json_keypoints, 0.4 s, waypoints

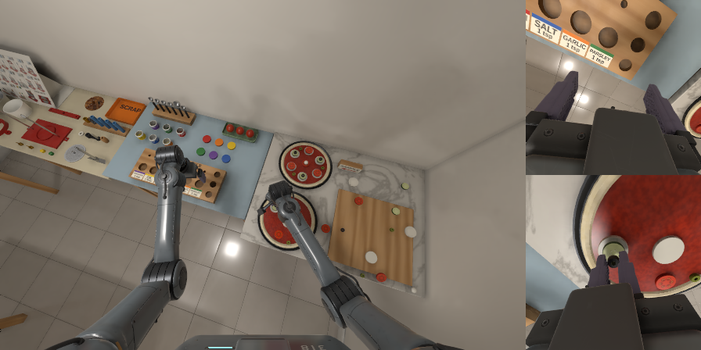R 423 -61 900, 0 0 -100, -64 -77 0, 17. L 510 303 1007, 0 0 -100, 0 -100 0, 94. Base. Head 0 68. Camera 217 0 1782, 37 0 -93, 0 -100 0
{"right": {"points": [423.0, -61.2, 1020.2, 434.8, -47.0, 900.2, 411.1, -75.5, 900.2]}, "left": {"points": [509.5, 302.8, 1126.7, 509.6, 245.8, 1006.7, 509.6, 359.8, 1006.7]}, "base": [0.0, 0.0, 0.000], "head": [0.000, 1.188]}

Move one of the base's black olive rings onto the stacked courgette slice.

{"right": {"points": [423.7, -61.1, 1004.2, 434.6, -47.1, 884.1, 411.3, -75.4, 884.3]}, "left": {"points": [509.4, 302.7, 1126.6, 509.4, 245.8, 1006.6, 509.4, 359.8, 1006.6]}, "base": [0.0, 0.1, 0.000]}
